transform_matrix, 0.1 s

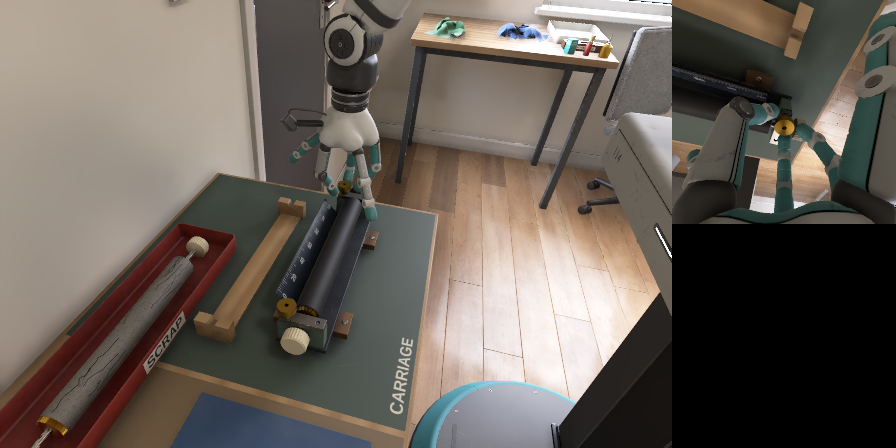R 542 -118 83, 0 0 -100, -58 -81 0, 32, tips 0 -24 147, 111 -36 131, 14 20 147, -14 20 147, -112 -36 130. Base. Camera 398 515 495, 19 -77 -61, -96 -27 4
matrix: 0.812 -0.584 0.000 0.542 -0.584 -0.812 -0.003 -0.118 0.002 0.002 -1.000 0.083; gripper: 0.032; thumb: 0.000 -0.024 0.147; index: 0.111 -0.036 0.131; middle: 0.014 0.020 0.147; ring: -0.014 0.020 0.147; little: -0.112 -0.036 0.130
base: 0.000 0.000 0.000

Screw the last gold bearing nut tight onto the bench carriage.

matrix: 0.987 -0.159 0.000 0.542 -0.159 -0.987 -0.003 -0.118 0.001 0.003 -1.000 0.083; index: 0.112 -0.036 0.130; ring: -0.014 0.019 0.147; little: -0.113 -0.036 0.129
